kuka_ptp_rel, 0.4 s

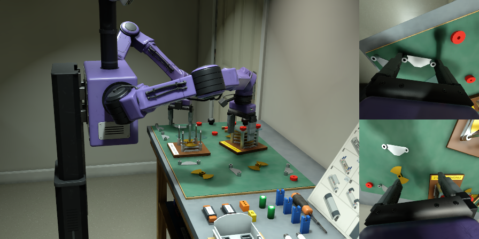R joints 116 33 64 94 -40 -94 58, 523 -133 123, -1 0 -100, -40 91 0, 94. L joints 152 53 11 127 -56 -63 -59, 396 297 36, 0 0 -100, 86 -51 0, 85. Torso joints 732. Base. Camera -81 -1603 673, 23 93 -30, 97 -24 2

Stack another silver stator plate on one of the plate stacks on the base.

R: PTP_REL {A1 -4.61, A2 -3.61, A3 -5.46, A4 -20.61, A5 3.42, A6 1.69, A7 12.77}
L: PTP_REL {A1 4.09, A2 -6.85, A3 5.90, A4 2.07, A5 10.49, A6 -2.35, A7 8.26}
L: GRIP(73.0)
SET_torso({t1 1.3})
